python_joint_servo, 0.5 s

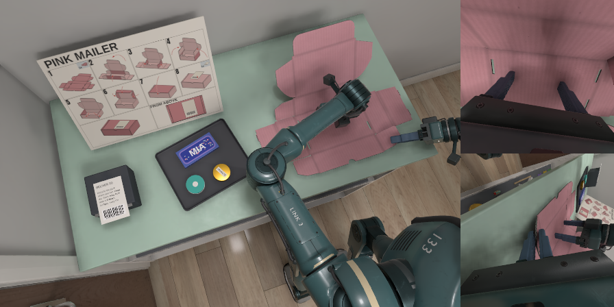R joints 50 71 -73 121 -72 33 -151, 389 -140 27, 21 79 -58, -3 59 80, 9. L joints 81 17 -89 84 -103 85 -116, 501 30 16, 9 -1 -100, -6 -100 0, 88. Torso joints 372. Base. Camera 188 422 958, 29 -7 -95, -25 -97 0
right.servo_j([0.870, 1.239, -1.277, 2.104, -1.252, 0.571, -2.633])
right.gripper.move(0.009)
left.servo_j([1.413, 0.292, -1.561, 1.464, -1.800, 1.480, -2.022])
left.gripper.move(0.088)
torso.move(0.372)
base.move(0.000, 0.000, 0.000)

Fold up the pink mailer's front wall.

right.servo_j([0.911, 1.197, -1.306, 2.080, -1.265, 0.607, -2.563])
right.gripper.move(0.000)
left.servo_j([1.397, 0.288, -1.571, 1.451, -1.809, 1.463, -2.016])
